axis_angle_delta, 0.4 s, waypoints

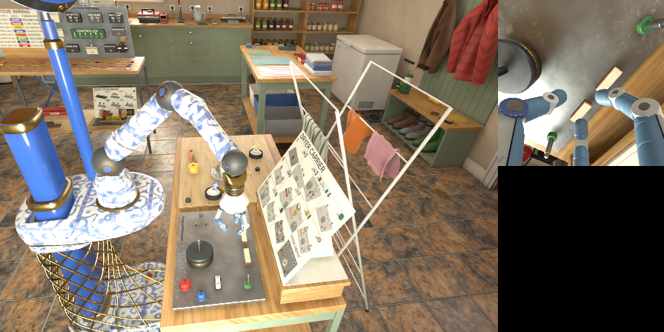R 473 -262 109, 0 1 -100, 100 6 0, 40, tips 0 -28 147, 24 14 146, -24 14 147. Base. Camera 370 -982 837, 16 81 -56, 98 -17 4

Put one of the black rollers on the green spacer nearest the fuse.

position: -2.3 14.7 -0.3; rotation: 0.06 0.09 0.99 5.3; gripper: 4.0; thumb: 0.0 0.0 0.0; index: 0.0 0.0 0.0; middle: 0.0 -0.1 0.0
base: 0.0 0.0 0.0
